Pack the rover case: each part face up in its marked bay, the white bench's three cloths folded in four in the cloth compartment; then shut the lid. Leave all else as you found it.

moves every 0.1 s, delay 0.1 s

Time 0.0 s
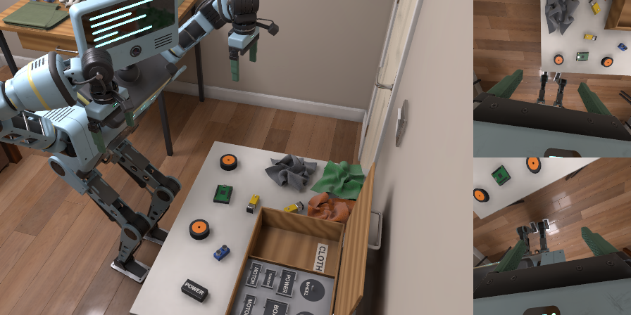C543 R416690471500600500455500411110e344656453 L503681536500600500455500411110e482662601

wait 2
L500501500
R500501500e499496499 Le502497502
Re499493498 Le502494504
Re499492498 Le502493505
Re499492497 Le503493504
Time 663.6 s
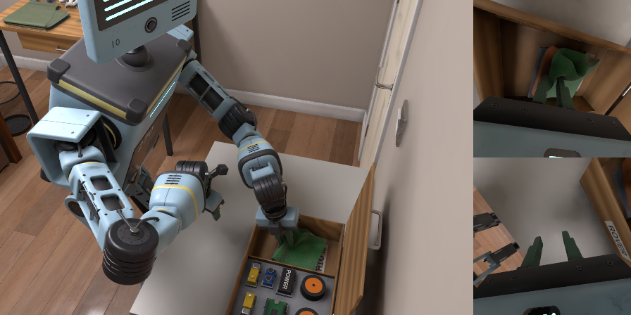C543 R477747451515597520580500440040e446673369 L531762434526596492592472473018e499711514

Le512483502
Le511483502
Le510482501
Le509480500
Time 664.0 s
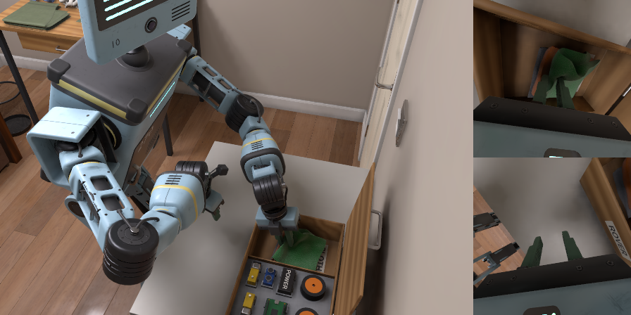C543 R477747451515597520580500440040e447673369 L531762434526596492592472473018e504703515

L499500500500500501503e507481499
L497499501502501505500e502488496
L495499501503501509500
L492500501503500511497
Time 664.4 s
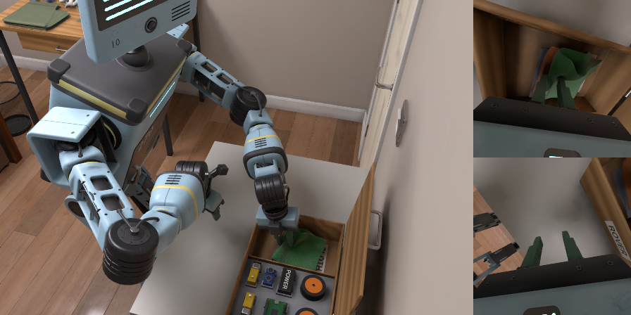C543 R477747451515597520580500440040e447674369 L530761435520598494594480472021e505698513

L490499503503500510500
L489498503503500509500
L490497503502500508500
L491494503502500506500
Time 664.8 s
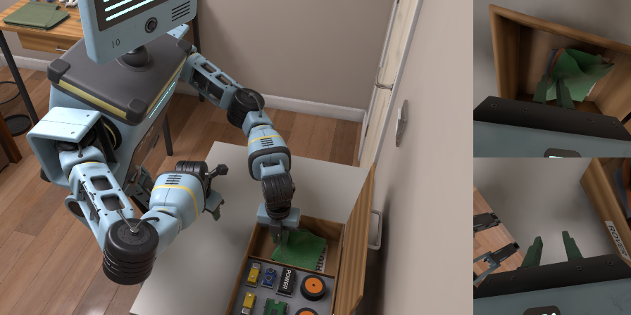C543 R477747451515597520580500440040e447674369 L525761436506600498596494471018e503698511

L493490503501500504500
L496485503501500503503
L501481504501500502500
L505477506
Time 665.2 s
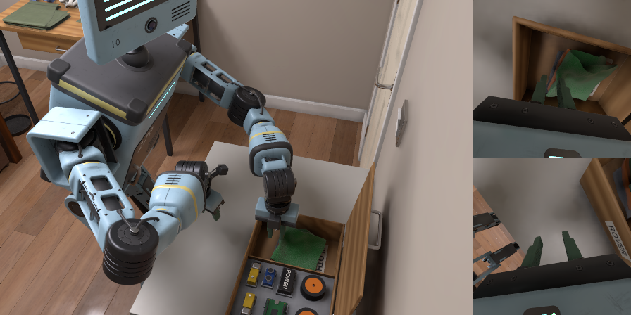C543 R477747451515597520580500440040e446674369 L524754437501600500596499471021e505696512

L508474509500500501500e511485509
L509472510
L511472511
L511475513
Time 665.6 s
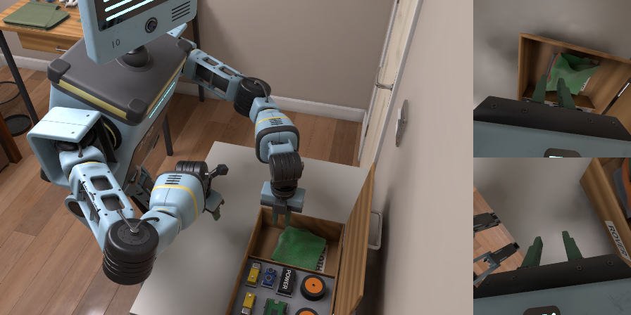C543 R477747451515597520580500440040e446674369 L528742441500600500596500471021e509689516

L512477516
L512481518
L513483518
L510488514
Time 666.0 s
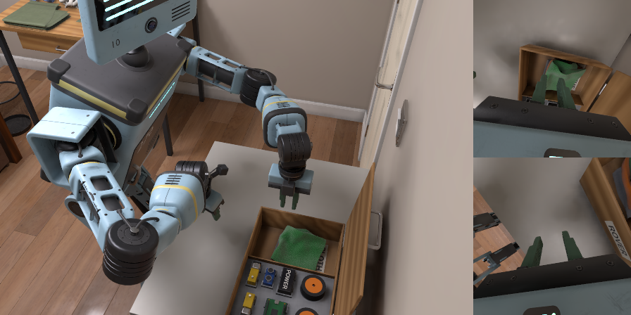C543 R477747451515597520580500440040e446674369 L533733449500600500596500471021e514686523

L506492509
L502496504
L501499502
hold
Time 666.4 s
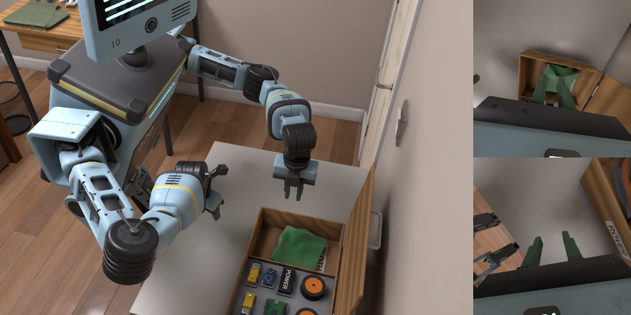C543 R477747451515597520580500440040e446674369 L535731451500600500596500471021e515685525

hold
hold
L498502497500500498521
L497504495499500497500
L494508491498500495500
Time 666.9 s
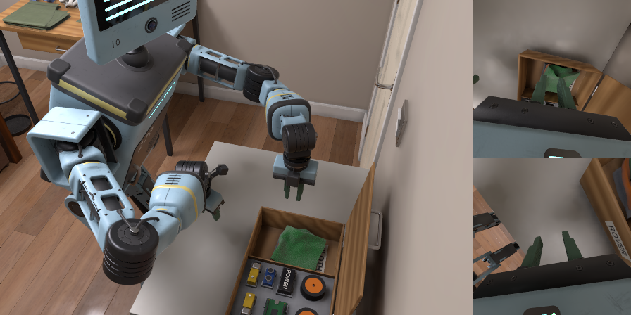C543 R477747451515597520580500440040e447674369 L534732451502600500596498471036e515686525

L493511489498500492500e499503498
L491513486498500491500e498503496
L491513485497500491500
L490514485497500491500
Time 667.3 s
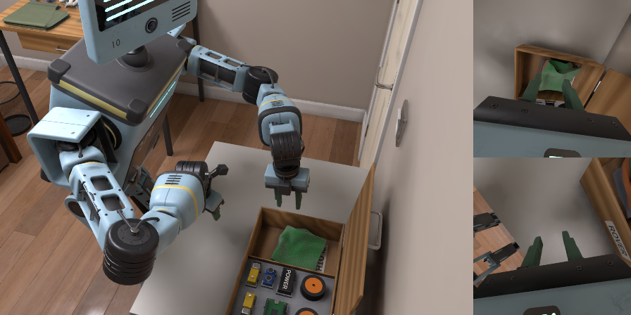C543 R477747451515597520580500440040e447674369 L531737446513599496595486471042e514688524

L491514486497500490500
L492514488497500491500
L494514490497500492500
L496513492498500493500
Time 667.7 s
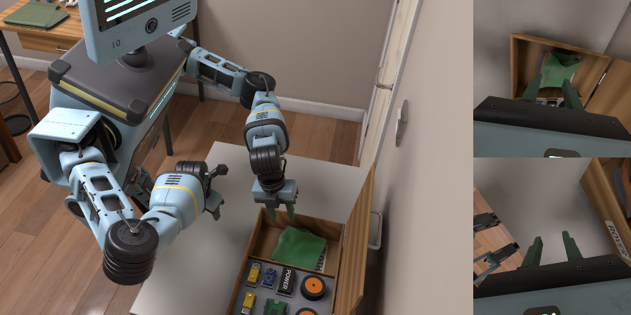C543 R477747451515597520580500440040e447674369 L527743440527596492592472472042e512691521

L497513494498500493500
L498513496498500493500e495513499
L499513496498499494500e493520499
L499513496498499494500e492522498
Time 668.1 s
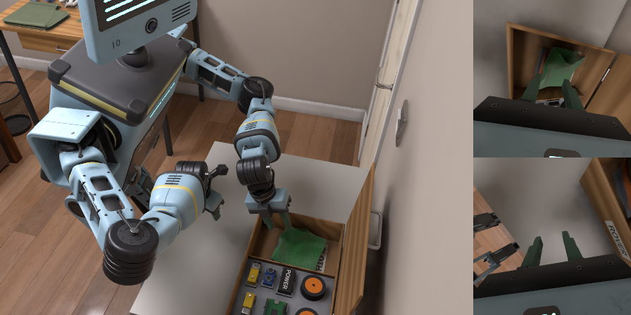C543 R477747451515597520580500440040e446673369 L526749437537592489588461473042e510697520

L499513497499500495500e492521499
L500510497499501496500e493516499
L502510497e495512499
L503509498499500499500e496510499
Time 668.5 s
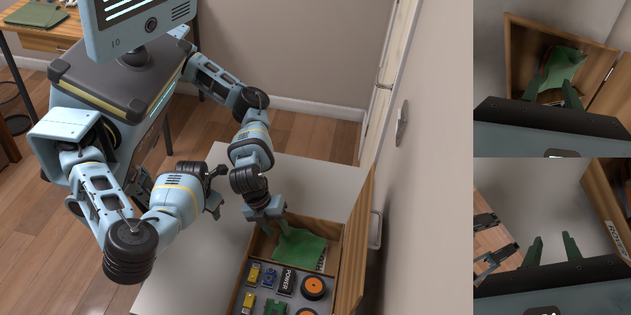C543 R477747451515597520580500440040e447674369 L526754436543589487586455474042e507704520

L504508499e496509500
L504507499e495508499
L503508499e495509499
L504507499e495508499
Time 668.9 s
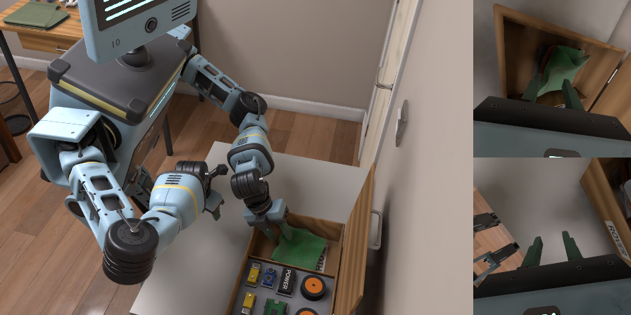C543 R477747451515597520580500440040e446673369 L527757435543589487585455474042e505708519

L504508499e495508499
L504507499e495507498
L503507500e495508499
L502504499e496507499
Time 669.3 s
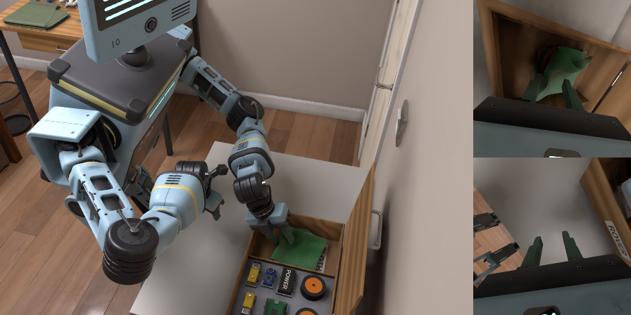C543 R477747451515597520580500440040e446673369 L529761435543589487585455474042e503711519

L501503499e496506498
L501502500
hold
hold
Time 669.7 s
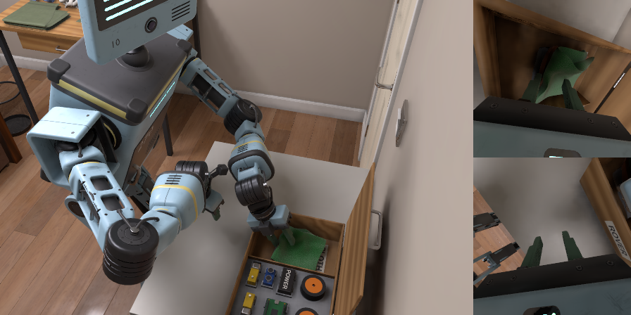C543 R477747451515597520580500440040e446673369 L530762435543589487585455474042e501713519

hold
L500500500501500500493
L499501500501500501500
L499502500501500503500
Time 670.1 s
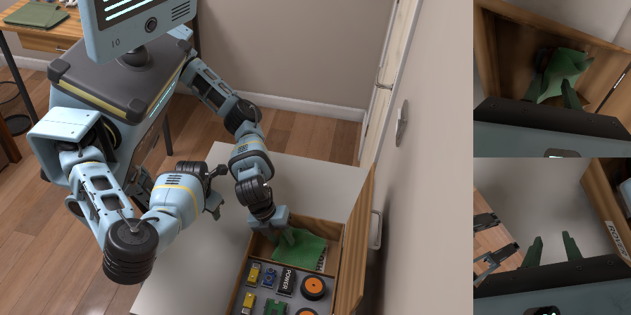C543 R477747451515597520580500440040e446673369 L529762435543589487586455474035e501713518

L500502500501500504500
L500502500501500504500
L499503500501500504500
L499503500501500504500
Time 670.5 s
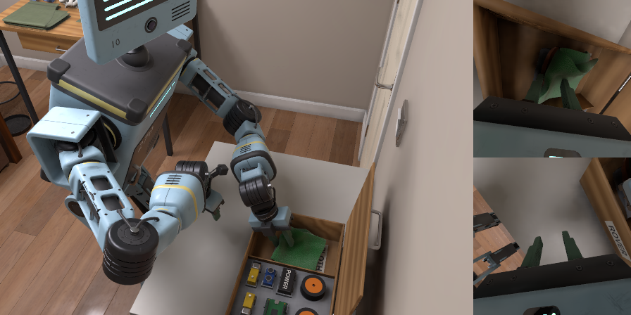C543 R477747451515597520580500440040e446673369 L529763435538592489588460473035e501713518

L500503500501500504500
L500502500501500503500
hold
hold
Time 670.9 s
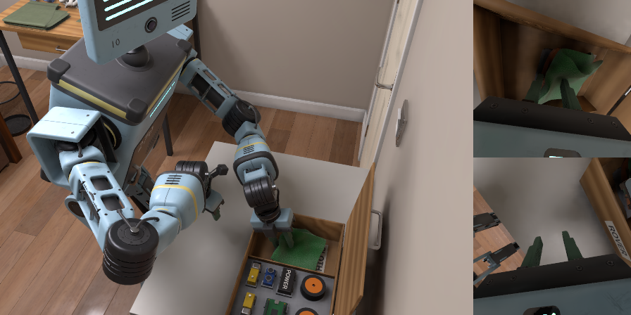C543 R477747451515597520580500440040e446673369 L529764435533594490590465473035e500712516

hold
hold
L500500500500500501494
L500500500500500501488
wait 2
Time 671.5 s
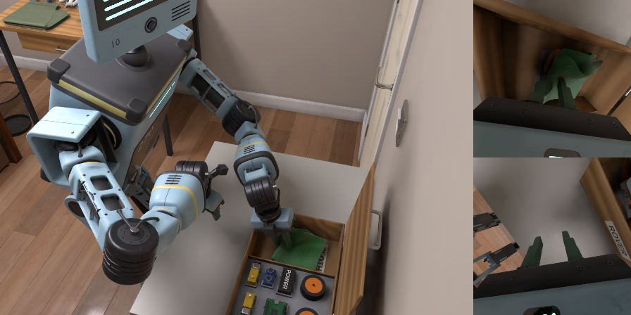C543 R477747451515597520580500440040e446673369 L529764435533594490590466473023e500712516

hold
L500500500500500500490
L500500500500500500490
L500500500500500500504
hold
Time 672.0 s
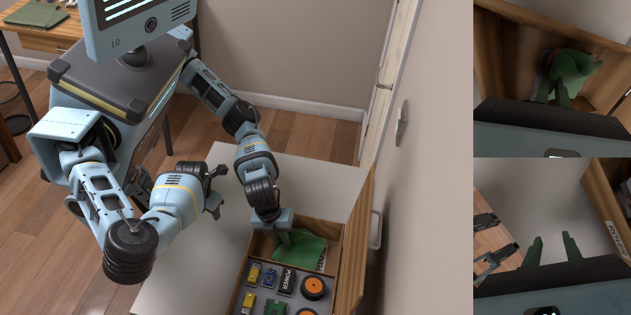C543 R477747451515597520580500440040e446673369 L529764435533594490590466473013e500712516

hold
hold
L500500500500500500492
L500500500500500500492
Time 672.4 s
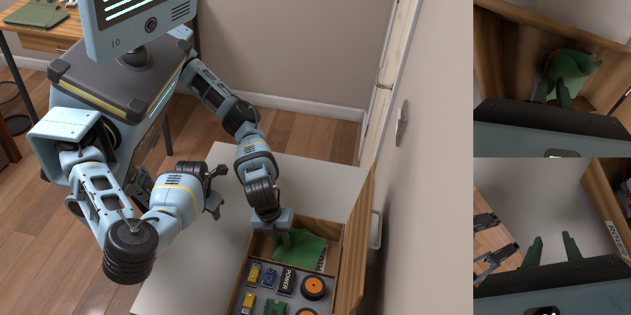C543 R477747451515597520580500440040e446673369 L529764435533594490590466473016e500712516

hold
L500500500500500500503
L500500500500500500495
L500500500500500500494
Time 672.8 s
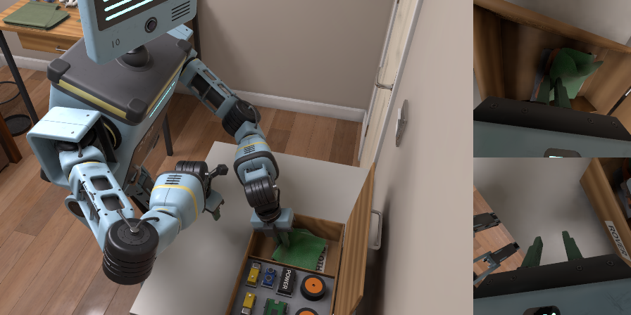C543 R477747451515597520580500440040e446673369 L529764435533594490590466473011e500712516

L500500500500500500495
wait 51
L501499500
L501497500500500498500
L501494500499500497500
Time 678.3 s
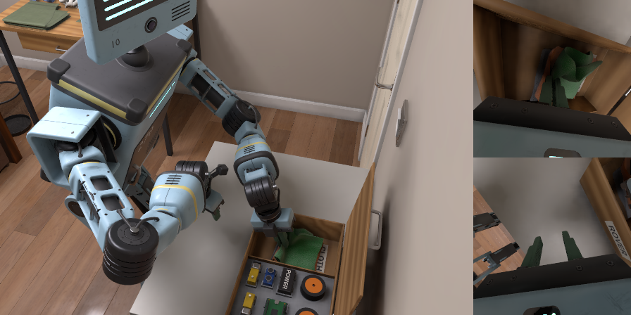C543 R477747451515597520580500440040e446673369 L529764435533594490590466473004e500712516

L502492499498500496500
L503491499498500495500
L503491499499500494500
L504490499499500494500
